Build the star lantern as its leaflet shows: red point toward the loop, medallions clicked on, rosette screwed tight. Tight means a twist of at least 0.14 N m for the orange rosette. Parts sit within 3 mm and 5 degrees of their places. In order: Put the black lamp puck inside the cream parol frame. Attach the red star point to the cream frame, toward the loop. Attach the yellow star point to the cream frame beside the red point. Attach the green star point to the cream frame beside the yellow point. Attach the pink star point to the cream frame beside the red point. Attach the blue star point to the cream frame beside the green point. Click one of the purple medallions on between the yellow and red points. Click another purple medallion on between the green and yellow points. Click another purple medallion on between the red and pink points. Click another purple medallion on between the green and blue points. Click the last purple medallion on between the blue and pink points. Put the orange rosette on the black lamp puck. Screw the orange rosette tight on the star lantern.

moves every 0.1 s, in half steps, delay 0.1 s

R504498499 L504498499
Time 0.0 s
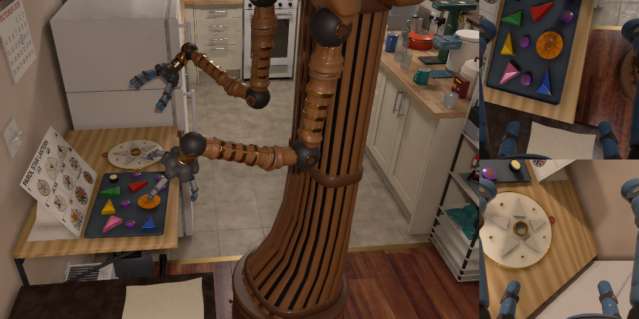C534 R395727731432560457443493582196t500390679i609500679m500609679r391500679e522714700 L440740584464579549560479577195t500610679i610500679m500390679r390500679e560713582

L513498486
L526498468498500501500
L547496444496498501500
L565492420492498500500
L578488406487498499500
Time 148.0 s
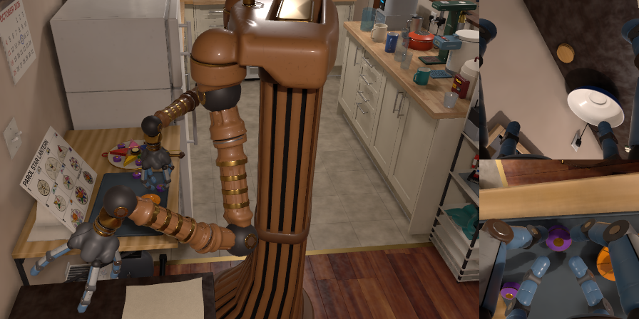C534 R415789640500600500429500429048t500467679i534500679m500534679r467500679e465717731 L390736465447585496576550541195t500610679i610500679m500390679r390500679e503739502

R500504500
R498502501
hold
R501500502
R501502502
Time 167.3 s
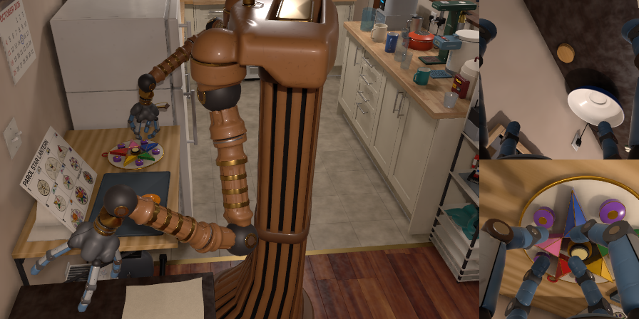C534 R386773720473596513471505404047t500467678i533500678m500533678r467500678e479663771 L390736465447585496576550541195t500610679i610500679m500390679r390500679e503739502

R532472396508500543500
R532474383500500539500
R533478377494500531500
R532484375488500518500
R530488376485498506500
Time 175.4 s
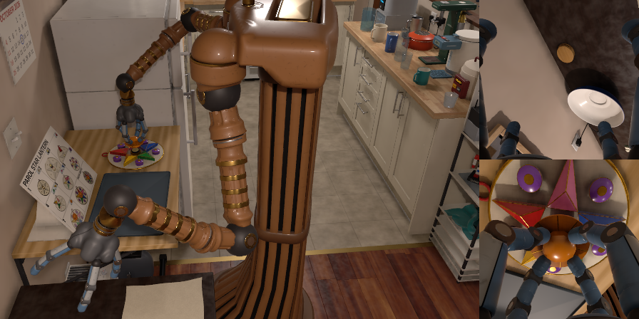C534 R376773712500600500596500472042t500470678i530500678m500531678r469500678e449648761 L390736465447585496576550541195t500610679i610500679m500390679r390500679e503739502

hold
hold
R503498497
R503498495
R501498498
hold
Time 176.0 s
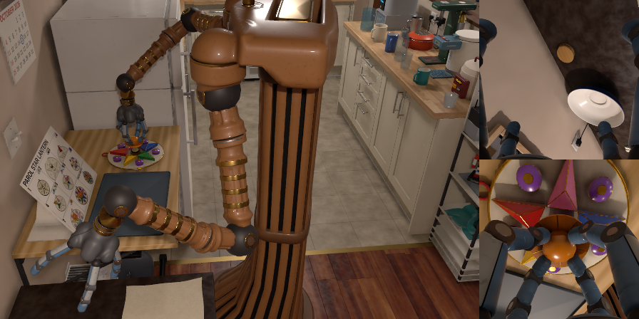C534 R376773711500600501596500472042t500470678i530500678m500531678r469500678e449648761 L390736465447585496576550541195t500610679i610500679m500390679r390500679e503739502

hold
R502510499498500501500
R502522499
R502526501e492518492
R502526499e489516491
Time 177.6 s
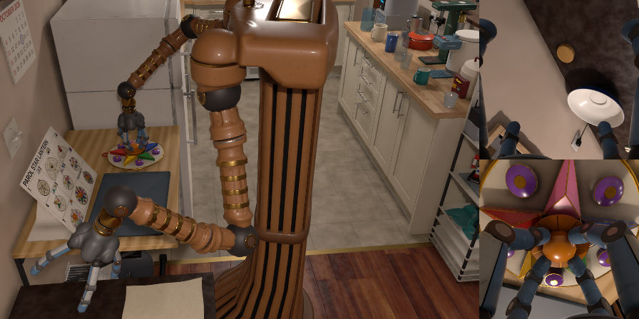C534 R376783711500600500588500453042t500470678i530500678m500531678r469500678e452660761 L390736465447585496577550541195t500610679i610500679m500390679r390500679e503739502

R504504499500598500500
R504504499500598500500
R504504499500598500500e516536498
R504504499500598500500
R504504499500598500500e513536494
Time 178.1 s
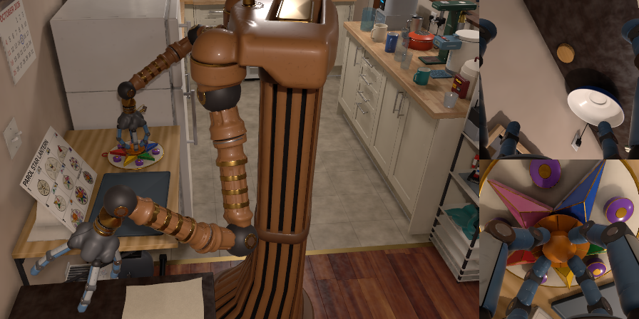C534 R376783711500600500525500403042t500470678i530500678m500531678r469500678e456667761 L390736465447585496576550541195t500610679i610500679m500390679r390500679e503739502

R503504497500598500500
R503504497500598500500
R503504497500598500500e516540491
R501504498500600500500
R501504498500602500500
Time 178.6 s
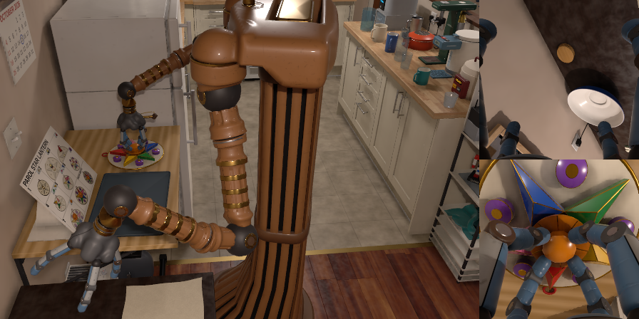C534 R376783711500600500438500422042t500470678i530500678m500531678r469500678e461677760 L390736465447585496576550541195t500610679i610500679m500390679r390500679e503739502

R503504497500602500500e519546486
R501504498498602501500
R501504498500602500500e518548483
R501504498500602500500
R501504498500602500500e519548478
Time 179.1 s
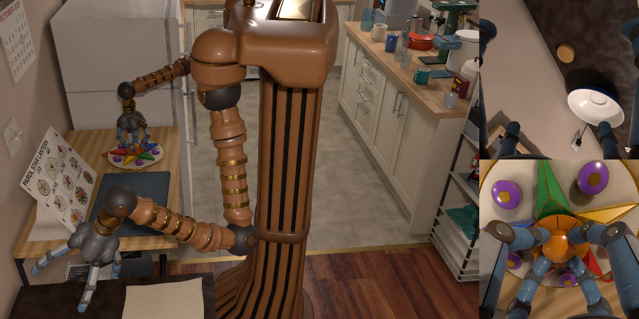C534 R376783711500600500400500507042t500470678i530500678m500531678r469500678e467689756 L390736465447585496577550541195t500610679i610500679m500390679r390500679e503739502

R501504498501604502500
R501504498501604502500e517552472
R502504499500606500500
R502504499500602500500e516550467
R502504499500592500500e510534475
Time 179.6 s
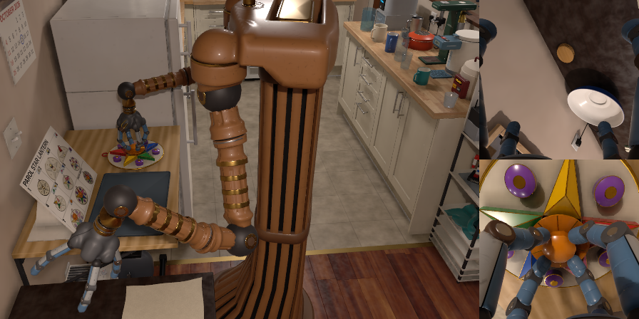C534 R376783711500600500450500587042t500470678i530500678m500531678r469500678e472703749 L390736465447585496576550541195t500610679i610500679m500390679r390500679e503739502

R501504498500586500500e506528478
R501504498501592502500
R502504499501594502500e512546461
R502504499500562500500
R502504499500524500500i479502490m499480491r521500490
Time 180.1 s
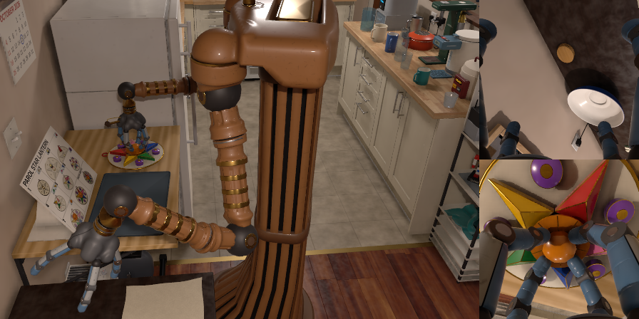C534 R376783711500600500534500594042t500470678i530500678m500531678r469500678e476713742 L390736465447585496576550541195t500610679i610500679m500390679r390500679e503739502

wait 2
R502502499t500510496i484501493m499484493r516500493
R502500499t500503499i494500498m500495498r506500498
Rt500499500i501500500m500501500r499500500
R502500499t500499500i501500500m500501500r499500500
Rt500498500i502500500m500501500r498500500
R502498499t500498500i502500500m500502500r498500500
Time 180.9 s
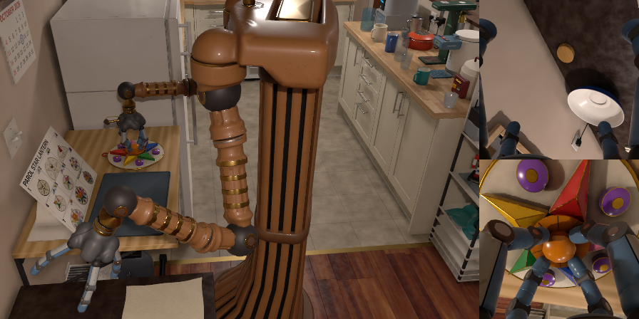C534 R376783711500600500544500590046t500468679i532501678m500533679r467500678e476715740 L390736465447585496576550541195t500610679i610500679m500390679r390500679e503739502

Rt500494500i506500500m500506500r494500500
R502498499500492500500t500493500i507500500m500508500r493500500
R502498499500454500500t500494500m500506500e489474522
R502498499500414500500i504499500
R502498501500396500500e480448541
R502498499500394500500t500499500
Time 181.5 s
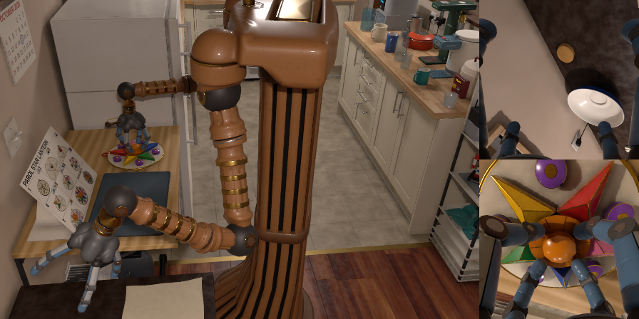C534 R375783711500600500511500599061t500460679i539500678m500541679r460500678e474710744 L390736465447585496576550541195t500610679i610500679m500390679r390500679e503739502

R502496499500394500500e478444535
R504498499498394501500
R504498501498396501500e478446527
R502498501498398499500
R502496501499400498500
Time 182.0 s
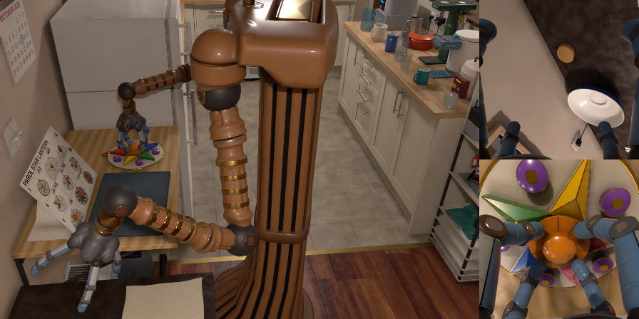C534 R376783711500600500422499562062t500459679i540500678m500541679r459500678e470695754 L390736465447585496576550541195t500610679i610500679m500390679r390500679e503739502

R502498499500400500500e476454517
R502498499498398501500
R502498501498398501500e477454513
R502498501500402500500
R502498499500404500500
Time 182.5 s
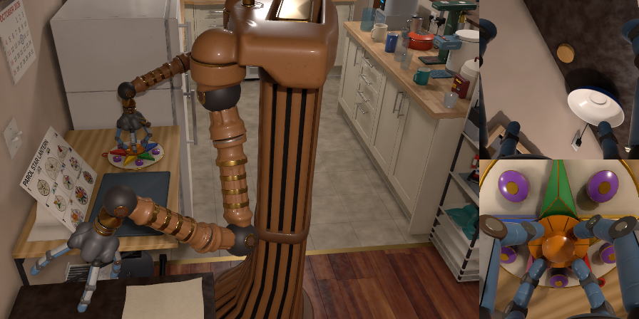C534 R376783711500600500404500470062t500459679i540500678m500541679r459500678e464682759 L390736465447585496576550541195t500610679i610500679m500390679r390500679e503739502

R502498499500404500500e476464504
R502498501500404500500
R502498501500402500500e476462502
R502498499500402500500
R500498500500404500500
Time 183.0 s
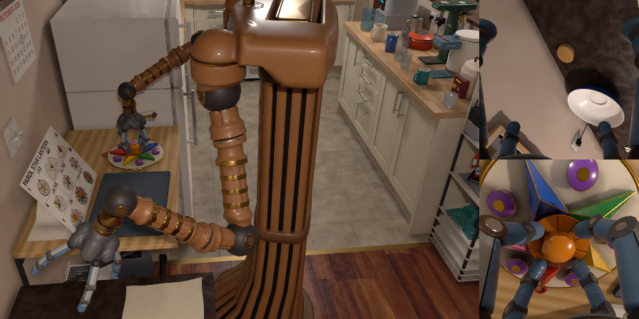C534 R376783711500600500467500406062t500459679i540500678m500541679r459500678e458672761 L390736465447585496576550541195t500610679i610500679m500390679r390500679e503739502

R502498499499404498500e477466498
R502498499500404500500
R502498501500404500500
R502498501500404500500e481470497
R502498499500404500500
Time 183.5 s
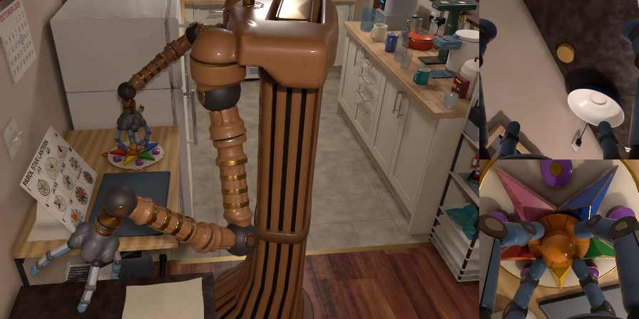C534 R376783711500600500555500417062t500459679i540500678m500541679r459500678e453663761 L390736465447585496576550541195t500610679i610500679m500390679r390500679e503739502

R499500498500404500500
R502500499500426500500
R502498501500466500500
R502498499498492501500
hold
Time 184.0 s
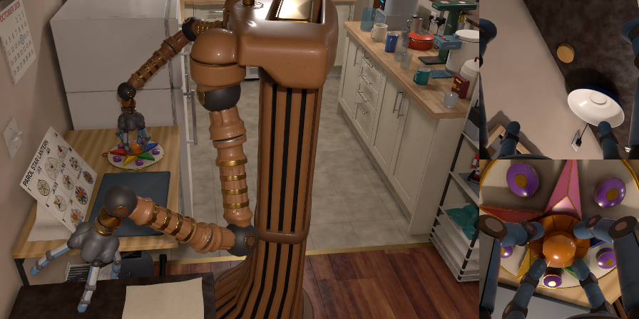C534 R376783711500600500596500473062t500459679i540500678m500541679r459500678e450658760 L390736465447585496576550541195t500610679i610500679m500390679r390500679e503739502

hold
Rt500505500i496500500m500495500r505500500
Rt500511500i490500500m500489500r510500500
Rt500511500i489500500m500489500r511500500
Rt500501500i499500500m500499500r501500500
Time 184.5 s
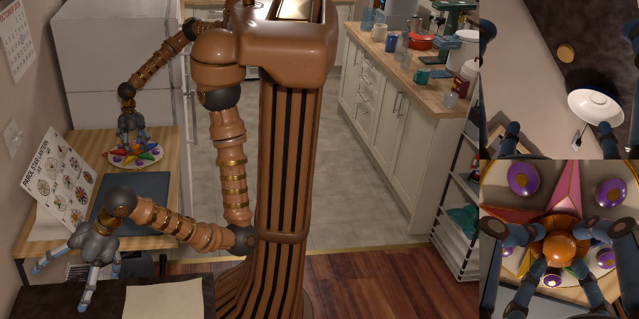C534 R376783711500600500596500473049t500466679i535500679m500535679r465500679e450658760 L390736465447585496576550541195t500610679i610500679m500390679r390500679e503739502

Rt500503498i494500497m500494497r506500497
Rt500509495i487500493m500486493r513500493
Rt500515493i479500490m500478490r521500490
Rm500480491
R502498499500522500500e495500497
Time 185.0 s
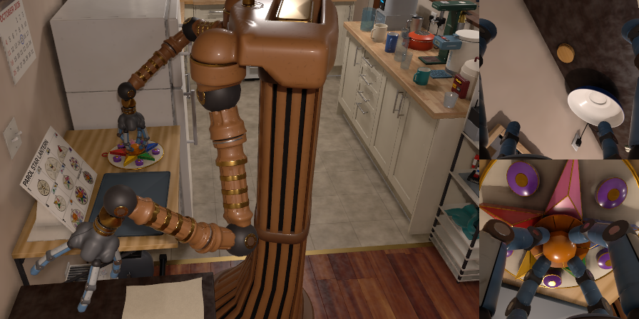C534 R376784711500600500596500473043t500469678i531500677m500531678r469500677e450658760 L390736465447585496576550541195t500610679i610500679m500390679r390500679e503739502

R502498499500562500500
R502498501500588500500
R502498501500596500500i481501491e513526501
R504498501500596500500
R504498499502596499500
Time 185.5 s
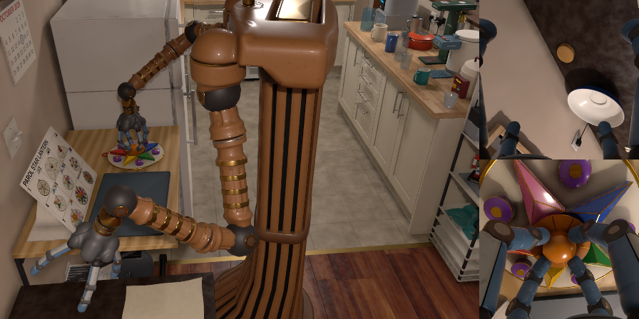C534 R376784711500600500550500414042t500469678i531499677m500531678r469501677e454664761 L390736465447585496576550541195t500610679i610500679m500390679r390500679e503739502

R504498499500598500500e514532498
R504498499500598500500
R504498499500596500500
R504498499500596500500e511532495
R504498499500596500500
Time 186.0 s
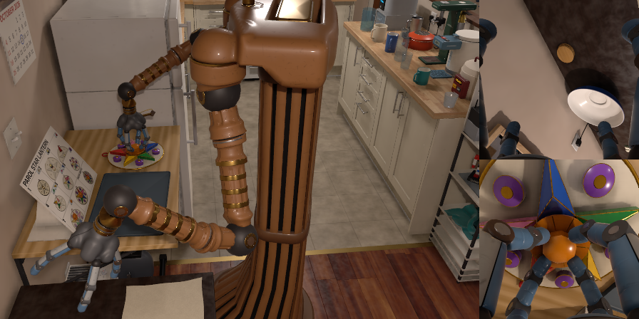C534 R376784711500600500461500408042t500469678i531499677m500531678r469500677e459673761 L390736465447585496576550541195t500610679i610500679m500390679r390500679e503739502

R503498497500596500500
R503498497500598500500e514538490
R503498497500598500500
R501498498500598500500
R501498498500600500500e515544486
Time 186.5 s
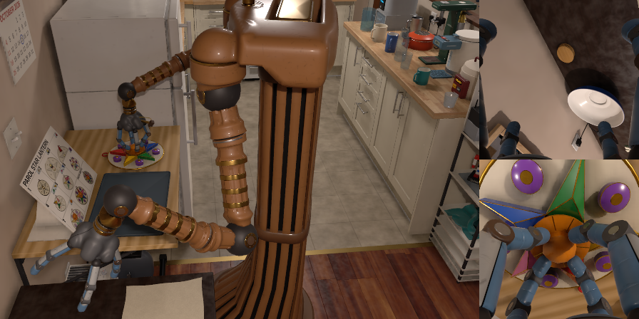C534 R376784711500600500405500468042t500469678i531499677m500531678r469501677e463681759 L390736465447585496577550541195t500610679i610500679m500390679r390500679e503739502

R501498498500602500500
R501498498500602500500e516544483
R501498498500600500500
R501498498500600500500i482502492r518499492e516546477
R501498498500602500500
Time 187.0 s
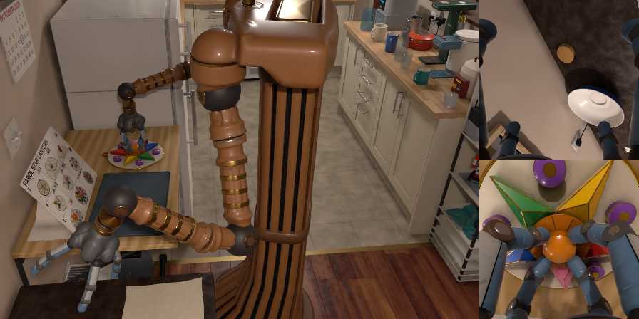C534 R376784711500600500426500567042t500469678i531499677m500531678r469500677e470696753 L390736465447585496577550541195t500610679i610500679m500390679r390500679e503739502

R501498498500602500500e515550471
R501498498501604502500
R499498498501604502500e515550465
R499498498500606500500
R499498498500602500500e509548458
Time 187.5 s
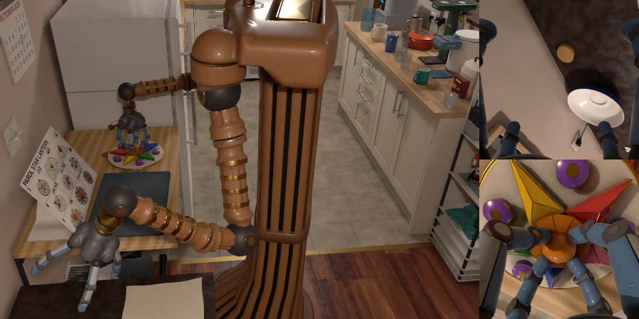C534 R376784711500600500505500600042t500469678i531500677m499531678r469500677e474708746 L390736465447585496576550541195t500610679i610500679m500390679r390500679e503739502

R502498499502566499500
hold
R502498499501502502500
hold
hold
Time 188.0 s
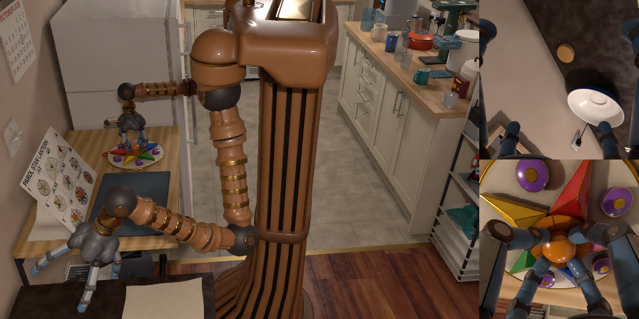C534 R376784711500600500544500590042t500469678i531500677m500531678r469500677e476715740 L390736465447585496577550541195t500610679i610500679m500390679r390500679e503739502

R502496499t500510495i485501493m500484492r515499493
Rt500504499i494500498m500494498r506500498
R502494499t500499500i501500500m500501500r499500500
Rt500499500i501500500m500501500r499500500
Rt500498500i502500500m500501500r498500500
R502496499t500498499i502500499m500502499r498500499
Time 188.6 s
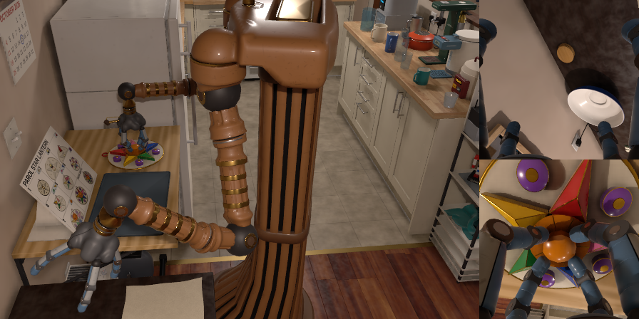C534 R376784711500600500543500590046t500468678i533500678m499533678r467500678e476715741 L390736465447585496576550541195t500610679i610500679m500390679r390500679e503739502

Rt500495500i505500500m500505500r495500500
R502498499500494500500t500494500i506500500m500506500r494500500
R502498499500458500500t500494501i505500501m500506501r494500501e487476520
R502498499500418500500i503500501
R501498502500402500500i502500501e480448539
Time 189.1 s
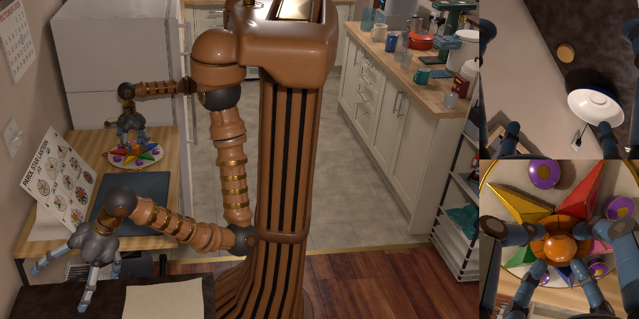C534 R376783711500600500523500597059t500461678i539500678m500539679r461500678e475712743 L390736465447585496576550541195t500610679i610500679m500390679r390500679e503739502

R502498499500400500500
R502498499500400500500e480448532
R502498499498398501500
R502496501498398499500e478450527
R502498501499400498500
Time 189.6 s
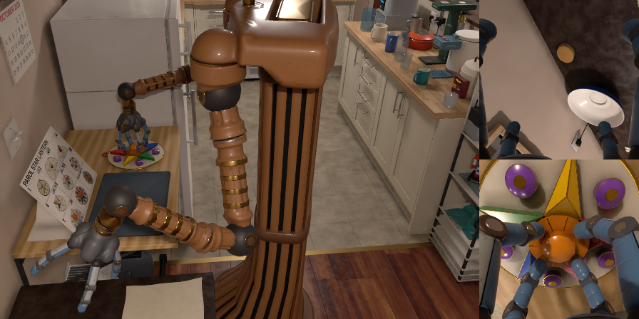C534 R376783711500600500426500567061t500460679i540500679m500540679r460500678e469696754 L390736465447585496576550541195t500610679i610500679m500390679r390500679e503739502

R502498501500400500500e477450521
R502498499498400501500
R502496499498400501500e477454515
R504498499500400500500
R502498501500400500500
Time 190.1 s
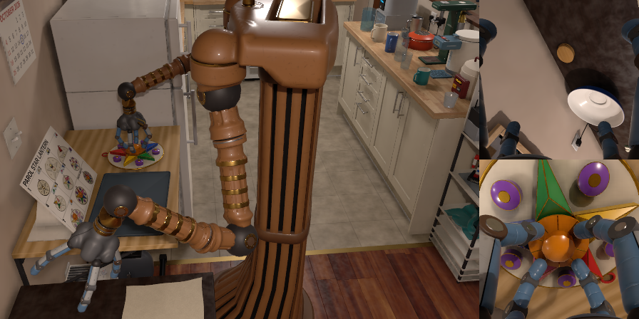C534 R376783711500600500403500477061t500460679i540500679m500540679r460500678e464683759 L390736465447585496576550541195t500610679i610500679m500390679r390500679e503739502

R502498501500400500500e475458507
R502500501499402498500
R502502501500408500500e476464502
R502502499498442501500
R502500499498478501500
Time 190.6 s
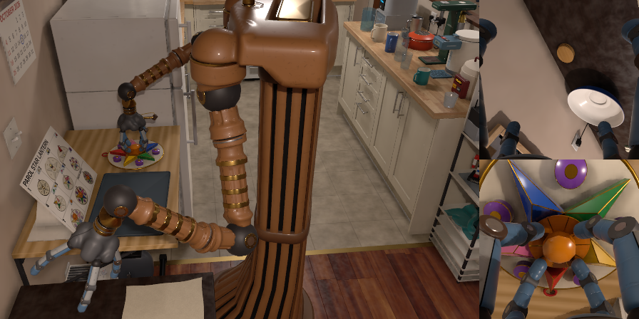C534 R376784711500600500448500414061t500460679i540500679m500540679r460500678e460674760 L390736465447585496576550541195t500610679i610500679m500390679r390500679e503739502

hold
R502498499
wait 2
Rt500504500i495500500m500495500r504500500
Rt500510500i490500500m500490500r509500500
Rt500511500i488500500m500488500r511500500
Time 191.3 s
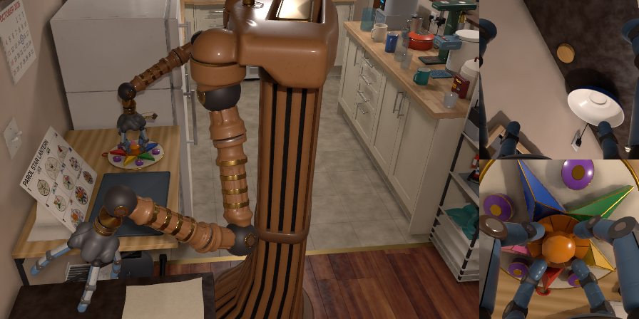C534 R376784711500600500452500412060t500460679i540500679m500540679r460500678e459674760 L390736465447585496576550541195t500610679i610500679m500390679r390500679e503739502

Rt500501500i497500499m500497499r502500500
Rt500505498i491500496m500491496r508500497
Rt500510494i485500492m500484492r516500492
Rt500515493i479500490m501479490r521500490
hold
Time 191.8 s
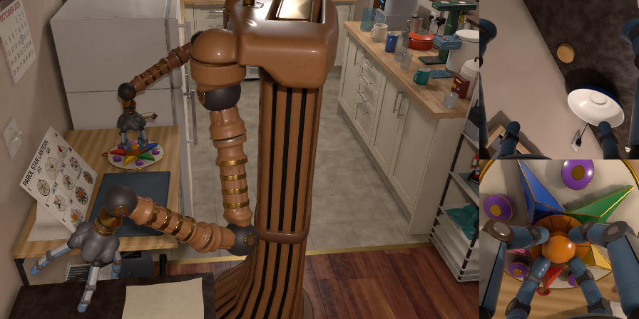C534 R376784711500600500452500412043t500469678i530500678m499531678r468500678e459674760 L390736465447585496576550541195t500610679i610500679m500390679r390500679e503739502

R502496499500518500500t500512494
R502496499500558500500i481500491
R502496499500588500500m500481491e512534492
R502496499502598499500
R504498499502600499500e516540489
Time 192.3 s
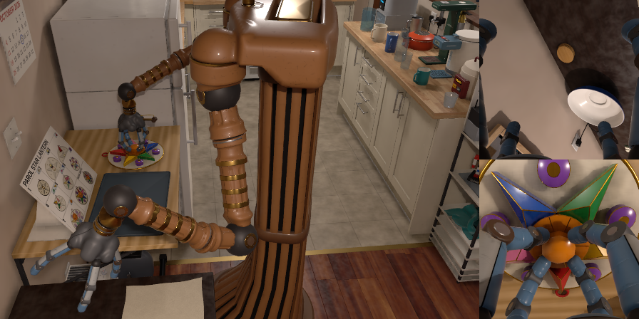C534 R376784711500600500417500444042t500469678i530499678m500530678r469501678e462680759 L390736465447585496577550541195t500610679i610500679m500390679r390500679e503739502

R504498499500602500500
R502496499500602500500e517544485
R502496499500602500500
R501498498500602500500e516544481
R501496498500602500500i481502490m498481490r519499491
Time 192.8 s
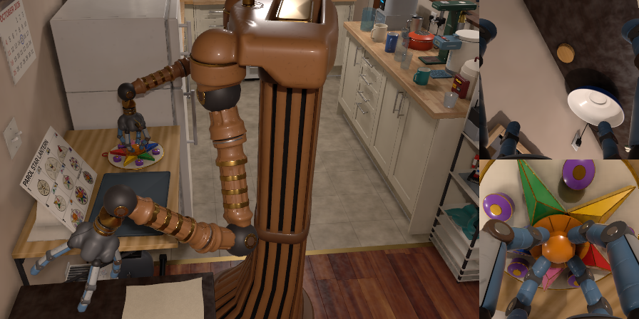C534 R376784711500600500404500528042t500469678i530499678m500530678r469501678e467691756 L390736465447585496577550541195t500610679i610500679m500390679r390500679e503739502

R501496498502600499500
R502498499502600499500e513546472
R502496499500586500500
R502496499500546500500
hold
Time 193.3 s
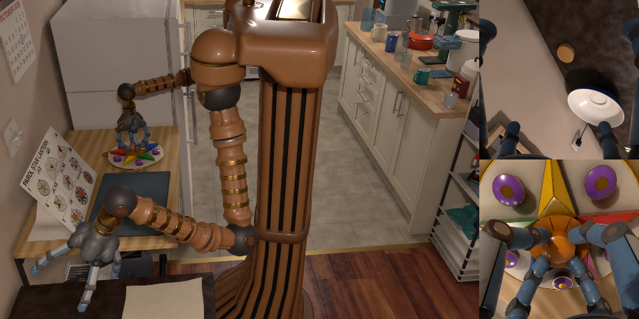C534 R376785711500600499468501595042t500469678i530500677m499530678r469500678e473704749 L390736465447585496577550541195t500610679i610500679m500390679r390500679e503739502

hold
R501496498501500502500
hold
R502496499500506500500
R502498499500522500500
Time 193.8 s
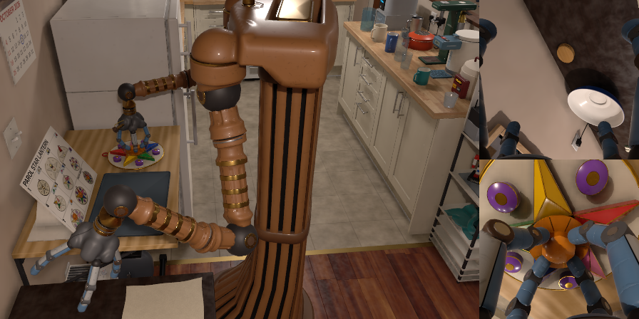C534 R376785711500600500470500595042t500469678i530500677m499530678r468500678e473704749 L390736465447585496576550541195t500610679i610500679m500390679r390500679e503739502

R502500499500534500500e501514489
R502498499500540500500
R502498499500540500500
R502498499500540500500
R502498499501540502500e503516487
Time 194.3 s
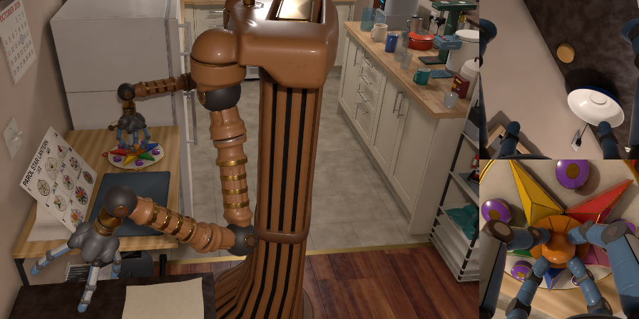C534 R376785711500600500499500600042t500469678i530499677m500530677r469501678e474708746 L390736465447585496576550541195t500610679i610500679m500390679r390500679e503739502

R501498498501542502500
R502498499500542500500
R500498500500540500500
R500498500500540500500i481505491m495481491r519495491e500516484
R502498499500498500500
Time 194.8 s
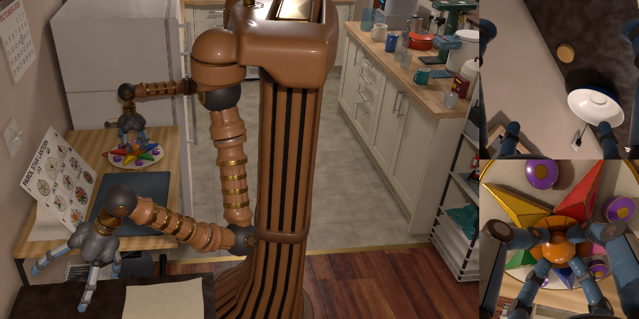C534 R376785711500600500539500592042t500469677i530496677m504530677r469505678e476714741 L390736465447585496576550541195t500610679i610500679m500390679r390500679e503739502

Ri482510492m491481491r519490491
hold
hold
Ri483509491r520491490
Rt500511495i485504492m496483491r518496491
Rt500505498i493504497m497492497r509496497
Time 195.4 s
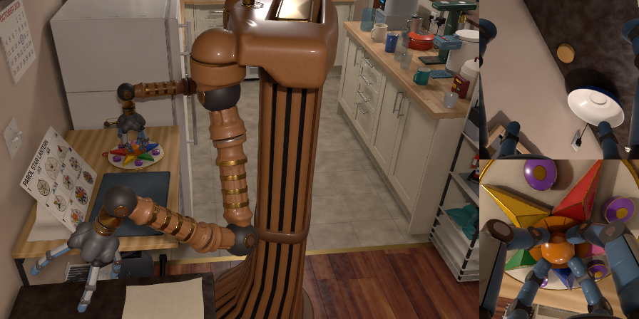C534 R375785711500600500535500594042t500469677i528498677m501530678r468503678e475713742 L390736465447585496576550541195t500610679i610500679m500390679r390500679e503739502

R504496499t500499500i501500500m501500500r501500500
Rt500499500i501500500m500501500r499500500
R504496499t500498500i501500500m500502500r499500500
Rt500498500i501500500r498500500
Rt500496500i503500500m499503500r496500500
R502494499t500490500i513502500m499510500r490498500
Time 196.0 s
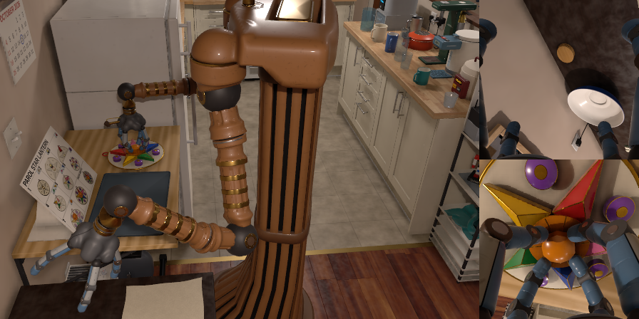C534 R376784711500600500535500594048t500466678i532497678m502533678r465503679e475713742 L390736465447585496576550541195t500610679i610500679m500390679r390500679e503739502

R502492499t500485500i520503500m499516500r485497500
R502474501t500481501i522502501m499520501r482497501
R502450499t500481501i520501501m499521501r481498501
R501422496501494502500t500481500i518500500m499520500r481499500e491476519
R501400489502484506500t500482500i519501500m500520500r480500500e489464530
